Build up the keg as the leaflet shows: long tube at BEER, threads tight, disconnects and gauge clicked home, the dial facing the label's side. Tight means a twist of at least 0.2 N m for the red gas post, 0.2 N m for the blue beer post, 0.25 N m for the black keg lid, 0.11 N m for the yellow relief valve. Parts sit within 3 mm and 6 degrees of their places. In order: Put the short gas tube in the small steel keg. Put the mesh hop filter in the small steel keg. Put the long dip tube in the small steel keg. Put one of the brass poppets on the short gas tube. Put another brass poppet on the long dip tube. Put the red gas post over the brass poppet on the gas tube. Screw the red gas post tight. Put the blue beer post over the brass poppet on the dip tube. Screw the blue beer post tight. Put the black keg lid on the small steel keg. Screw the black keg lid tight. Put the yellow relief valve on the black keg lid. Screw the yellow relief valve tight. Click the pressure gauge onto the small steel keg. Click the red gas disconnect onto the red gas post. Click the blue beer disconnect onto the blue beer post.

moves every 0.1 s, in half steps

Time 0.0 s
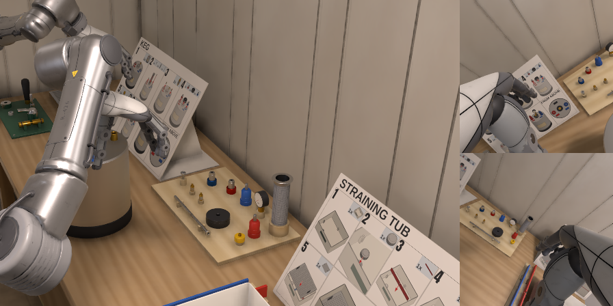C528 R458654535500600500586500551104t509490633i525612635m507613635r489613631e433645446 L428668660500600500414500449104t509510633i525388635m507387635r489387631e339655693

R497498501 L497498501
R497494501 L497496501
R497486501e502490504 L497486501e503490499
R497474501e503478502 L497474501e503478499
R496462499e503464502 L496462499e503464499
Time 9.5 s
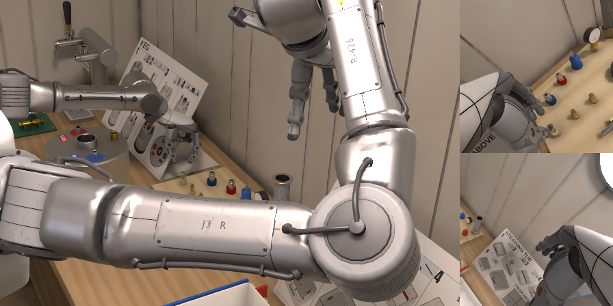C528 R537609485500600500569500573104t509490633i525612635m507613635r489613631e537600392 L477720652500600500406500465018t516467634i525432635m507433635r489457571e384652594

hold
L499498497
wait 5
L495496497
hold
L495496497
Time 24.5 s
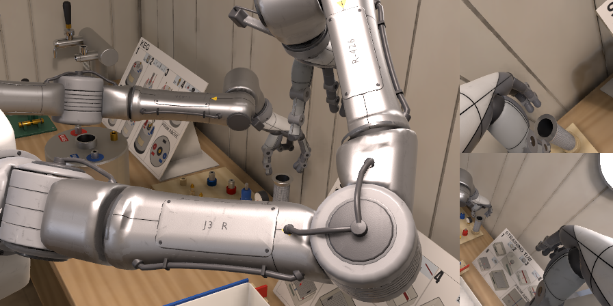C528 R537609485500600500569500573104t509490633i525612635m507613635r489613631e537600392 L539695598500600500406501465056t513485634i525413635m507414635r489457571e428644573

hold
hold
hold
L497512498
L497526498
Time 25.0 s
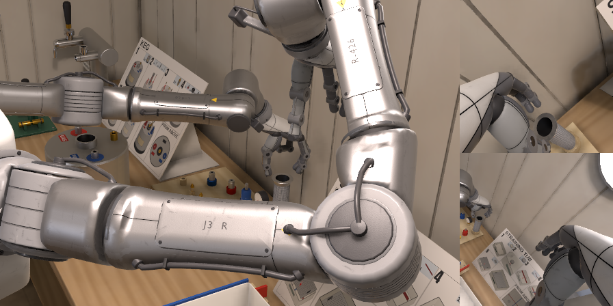C528 R537609485500600500569500573104t509490633i525612635m507613635r489613631e537600392 L539696598500600500406500465056t513485634i525413635m507414635r489457571e428644573

L497534498
L497530501500500500500
L496524499
L496514499
L496508499
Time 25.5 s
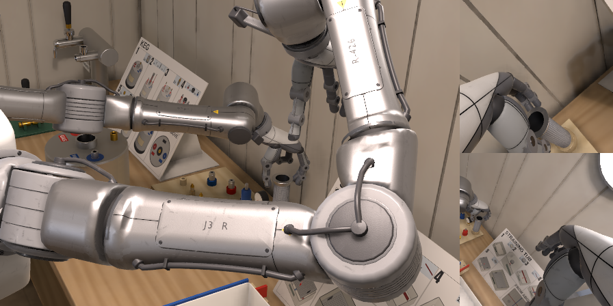C528 R537609485500600500569500573104t509490633i525612635m507613635r489613631e537600392 L539704598500600500406500465056t513485634i525413635m507414635r489457571e429647570

L496504499
hold
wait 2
Lt501495500i500503500m500503500
Lt501494500i500505500m500505500
Lt501494500
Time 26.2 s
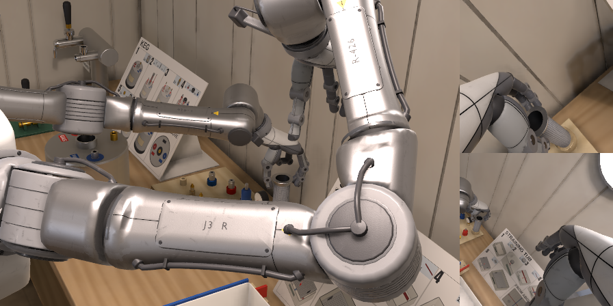C528 R537609485500600500569500573104t509490633i525612635m507613635r489613631e537600392 L539705598500600500406500465048t513481634i525417635m507417635r489457571e429647570

Lt501496500i500504500m500504500
Lt501497500i500504500m500504500
Lt500497500i500504500m500504500
Lt500497500i500504500m500504500
Lt501497500i500503500m500504500
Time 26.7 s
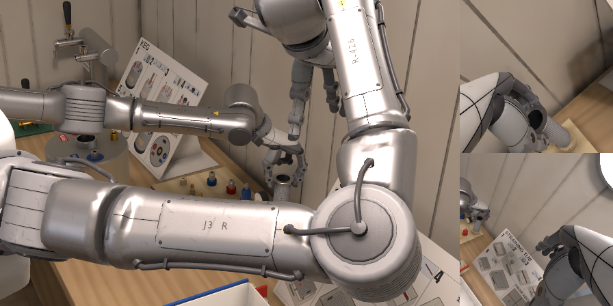C528 R537609485500600500569500573104t509490633i525612635m507613635r489613631e537600392 L539705599500600500406500465037t514476634i525423635m507423635r489457571e429647570

Lt501497500i500503500m500504500
Lt501497500i500503500m500504500
Lt500501500i500503500m500499500
Li500501500m500499500
Lt500496499m500502499r500500499
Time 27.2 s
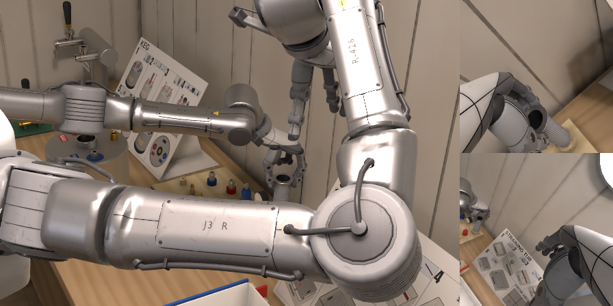C528 R537609485500600500569500573104t509490633i525612635m507613635r489613631e537600392 L539705599500600500406500465036t514477634i525425635m507424635r489457571e429647570

Lt501492499m500504499r500500497
Lt500495500m500503500
Lt500497500r500500497
Lt500498500r500499497
Lt500496499i500503500m500504499
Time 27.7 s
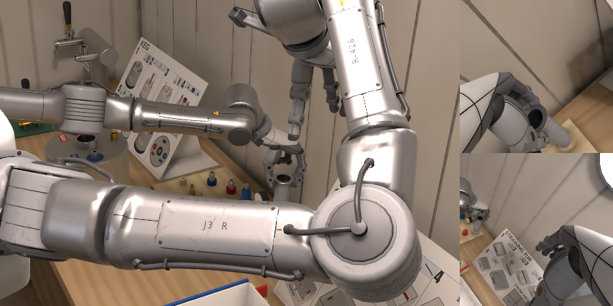C528 R537609485500600500569500573104t509490633i525612635m507613635r489613631e537600392 L539705599500600500406500465033t514474634i525424635m507425636r489456567e429647570

Lt500495499r500499498
Lt500495499r500499498
Lt500495499
Lt500495499
Lt500495499
L494494498t500495499r500500499e506490499
L494488498
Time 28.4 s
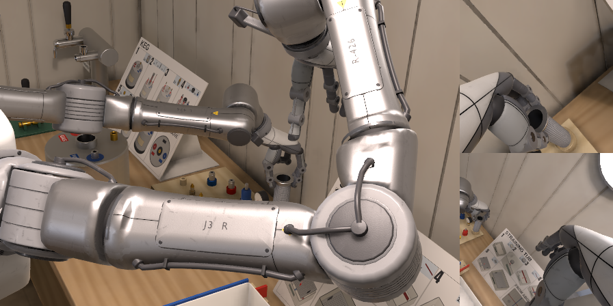C528 R537609485500600500569500573104t509490633i525612635m507613635r489613631e537600392 L539704599500600500406500465033t515474634i526425636m507426635r489455564e429647570

L496480499t500494499
L497472498t500494499i499503499m500504499
L496462499t500494499
L493448500t500494499r500500499
L480440501499508502500t500493499
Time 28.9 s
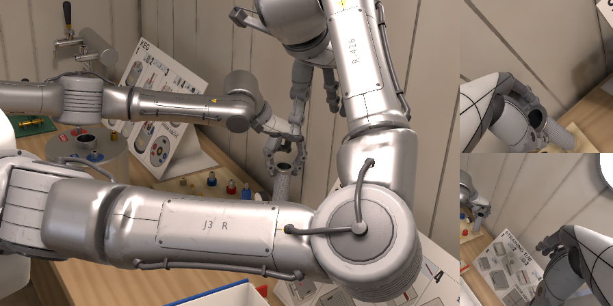C528 R537609485500600500569500573104t509490633i525612635m507613635r489613631e537600392 L539697599500600500406501465032t515474634i525425635m507426635r489455563e427644573

L455440503499518502500t500493499r500499499
L428440510500528500500t500494499
L410442512500532500500
L402442514497534501500e414476563
L400446513496536502500
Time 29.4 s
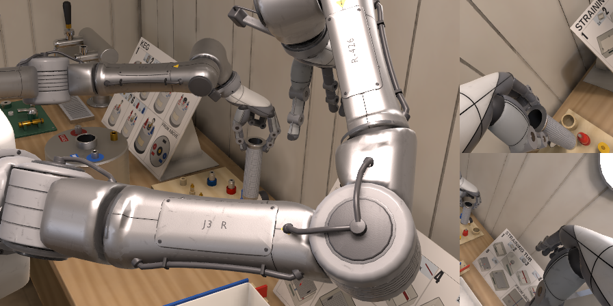C528 R537609485500600500569500573104t509490633i525612635m507613635r489613631e537600392 L522682601501600501401501488032t515474634i525425635m507426636r489454562e408640588

L400446513499536502500
L400448513499536502500
L397448513496536502500
L397448513496536502500
L396450515496536502500
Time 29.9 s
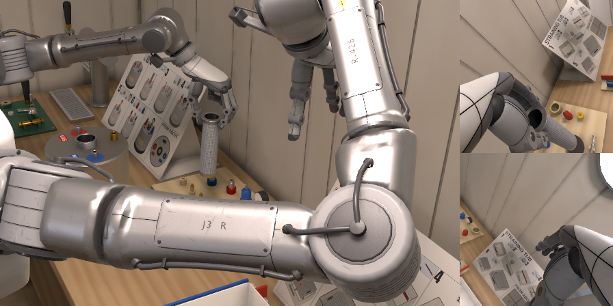C528 R537609485500600500569500573104t509490633i525612635m507613635r489613631e537600392 L494667604501600501403501523032t515474634i525425635m507426636r489454562e386633599

L396452515499536502500
L399452514499536502500
L397452513498536503500
L397454513496534502500
L396454515497534501500
